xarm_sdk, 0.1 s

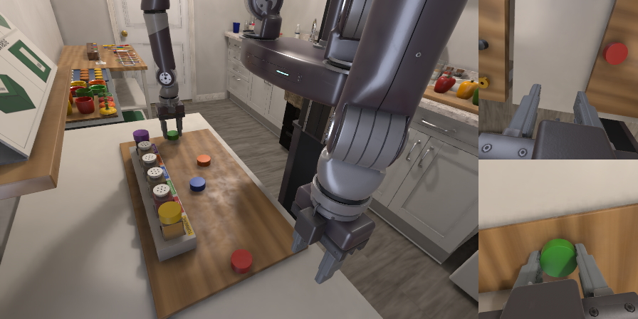R 344 -299 41, 0 0 -100, -100 -2 0, 46. L 299 400 164, 0 0 -100, 0 -100 0, 47. Base. Camera 525 525 495, -43 -71 -57, -88 47 7
right.set_servo_cartesian([344.0, -298.7, 40.7, -179.8, -0.1, -89.1])
right.set_gripper_position(417)
left.set_servo_cartesian([298.7, 400.0, 163.6, -179.7, 0.1, 0.0])
left.set_gripper_position(422)
base.move(0.0, 0.0, 0.0)

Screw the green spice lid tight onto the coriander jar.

right.set_servo_cartesian([352.5, -275.1, 85.9, -179.9, -0.1, -76.6])
right.set_gripper_position(363)
left.set_servo_cartesian([298.6, 399.9, 163.6, -179.8, 0.0, 0.0])
base.move(0.1, -0.1, 0.0)
